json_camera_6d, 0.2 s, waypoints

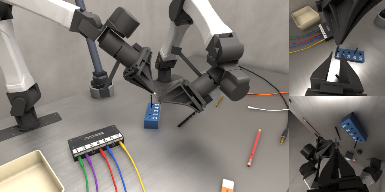R 20 -19 614, 75 55 37, -55 23 80, 5. L 55 5 619, -78 61 15, 8 -15 99, 26. Camera 380, -4 -90 -44
{"right": {"position": [0.020, -0.019, 0.614], "rotation": [-0.355, 0.806, -0.473, -0.554, 0.226, 0.801], "gripper": 0.005}, "left": {"position": [0.055, 0.005, 0.619], "rotation": [-0.621, -0.781, -0.070, 0.078, -0.150, 0.986], "gripper": 0.026}}

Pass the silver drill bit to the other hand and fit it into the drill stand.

{"right": {"position": [0.018, -0.017, 0.619], "rotation": [-0.347, 0.807, -0.478, -0.593, 0.207, 0.778], "gripper": 0.000}, "left": {"position": [0.074, -0.013, 0.610], "rotation": [-0.626, -0.777, -0.067, 0.077, -0.147, 0.986], "gripper": 0.026}}
